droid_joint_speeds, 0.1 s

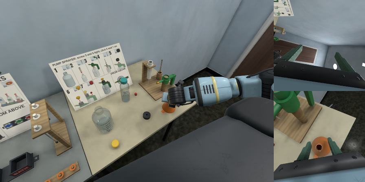R joints 85 63 -101 113 -148 73 107, 462 -398 818, 41 -35 -84, -63 -77 1, 55. L joints 80 77 -55 129 44 4 -34, 476 198 1269, 59 -78 21, 1 27 96, 110. Torso joints 468. Base. Head -24 47. Camera 146 -32 1385, 62 -28 -74, -41 -91 0

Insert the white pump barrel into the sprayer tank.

[0.03, 0.03, 0.03, 0.13, 0.02, 0.11, 0.02, 0.50, -0.01, 0.01, 0.01, 0.00, 0.00, 0.01, 0.00, 0.00, 0.000, 0.000, 0.000, 0.00, 0.00, 0.00]
